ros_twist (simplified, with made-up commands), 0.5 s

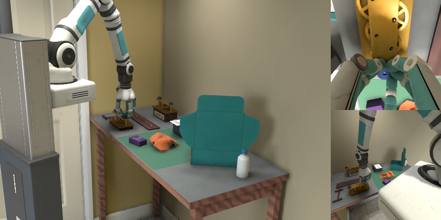R 493 107 81, 0 0 -100, 34 -94 0, 15, tips 0 -14 145, 12 -3 144, 12 8 144, -2 19 146, -12 -13 145. Camera -654 -1302 663, 69 67 -29, 70 -71 2

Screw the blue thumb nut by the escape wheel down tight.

twist: {linear: {x: -0.002, y: -0.002, z: -0.001}, angular: {x: 0.01, y: 0.00, z: -1.89}}
gripper: {position: 0.000}
thumb: {thumb_x: 0.000, thumb_y: 0.000, thumb_z: 0.000}
index: {index_x: -0.011, index_y: -0.006, index_z: -0.004}
middle: {middle_x: 0.006, middle_y: -0.006, middle_z: 0.001}
ring: {ring_x: 0.006, ring_y: 0.016, ring_z: 0.008}
little: {little_x: 0.001, little_y: -0.008, little_z: 0.001}
